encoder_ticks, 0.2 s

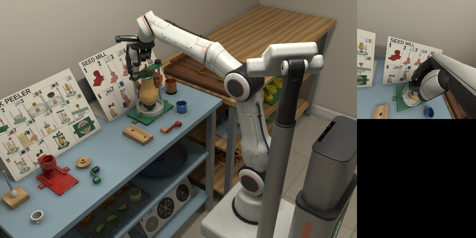R joints 1 8 75 -34 71 17, 701 -36 251, 9 11 -99, 85 -53 2, 20, tips 21 47 177, 34 89 178, 8 86 177, -15 61 80, -31 59 72. Torso joints 334. Base. Camera -325 853 985, 53 -60 -59, -77 -64 -4
2063,2143,2901,1657,2858,2240,20,21,47,177,34,89,178,8,86,177,-15,61,80,-31,59,72,334,0,0,2048

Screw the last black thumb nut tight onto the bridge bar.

2039,2157,2883,1576,2910,2329,4,23,61,172,32,79,175,8,81,176,-15,62,79,-30,59,72,334,0,0,2048
